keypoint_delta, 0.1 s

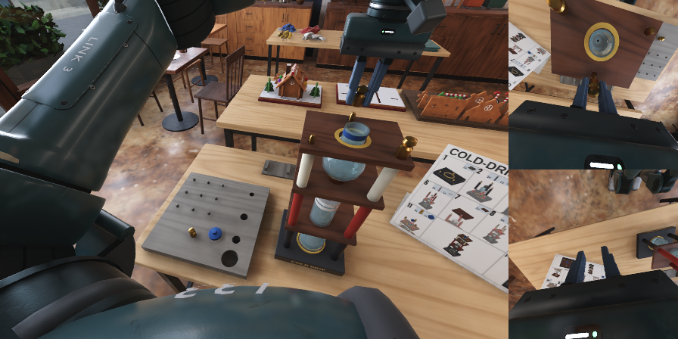R 454 257 22, -1 100 0, -97 -1 26, 30. L 193 172 364, 0 100 0, -96 0 27, 18. Base. Head 27 45. Camera 1359, 0 70 71, 100 0 0

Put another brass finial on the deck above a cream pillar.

R500500500 L500511497504500499496500501 B500500500
